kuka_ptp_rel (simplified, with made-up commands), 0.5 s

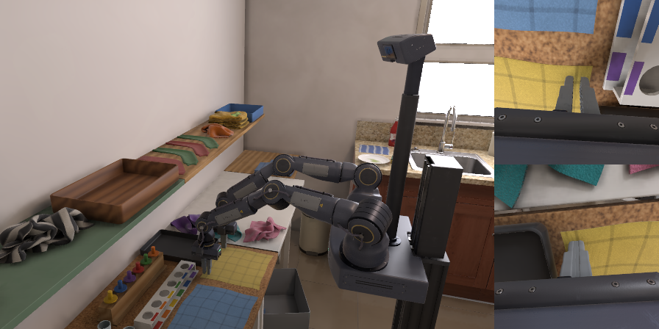R joints -4 88 -4 39 -20 56 -74, 650 -114 764, 0 0 -100, -100 0 0, 0. L joints -20 98 -56 35 43 61 -92, 654 90 764, 0 0 -100, 100 0 0, 9. Torso joints 591. Base. Camera 163 1266 1670, 25 -91 -33, -96 -27 1

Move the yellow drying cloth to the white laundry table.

R: PTP_REL {A1 -0.33, A2 -2.14, A3 -0.46, A4 5.87, A5 -0.31, A6 -3.49, A7 1.38}
R: GRIP(48.1)
L: PTP_REL {A1 -2.86, A2 -0.50, A3 -1.10, A4 6.29, A5 3.37, A6 -2.54, A7 -3.00}
L: GRIP(49.8)
SET_torso({t1 1.5})
